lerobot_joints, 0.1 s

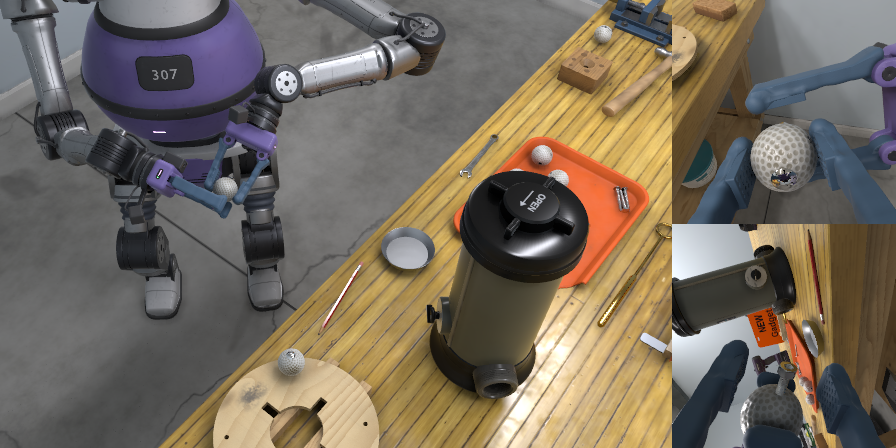R joints 33 -5 -29 92 -132 53 90, 570 112 129, 45 86 -23, -53 6 -84, 52. L joints 69 53 -72 121 -137 48 58, 549 125 144, 71 -50 -50, -45 -86 22, 38. Torso joints 248. Camera 1415 199 1059, -64 9 -76, 11 99 2
{"right_j1.pos": 32.7, "right_j2.pos": -5.1, "right_j3.pos": -28.5, "right_j4.pos": 92.4, "right_j5.pos": -131.8, "right_j6.pos": 53.4, "right_j7.pos": 90.3, "right_grip.pos": 52, "left_j1.pos": 68.5, "left_j2.pos": 52.7, "left_j3.pos": -71.7, "left_j4.pos": 121.2, "left_j5.pos": -137.2, "left_j6.pos": 47.5, "left_j7.pos": 58.0, "left_grip.pos": 38, "t1.pos": 247.8}

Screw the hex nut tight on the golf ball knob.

{"right_j1.pos": 32.6, "right_j2.pos": -4.0, "right_j3.pos": -27.5, "right_j4.pos": 92.2, "right_j5.pos": -129.7, "right_j6.pos": 53.6, "right_j7.pos": 89.5, "right_grip.pos": 52, "left_j1.pos": 68.4, "left_j2.pos": 52.6, "left_j3.pos": -71.7, "left_j4.pos": 121.3, "left_j5.pos": -137.4, "left_j6.pos": 47.7, "left_j7.pos": 58.1, "left_grip.pos": 0, "t1.pos": 247.9}
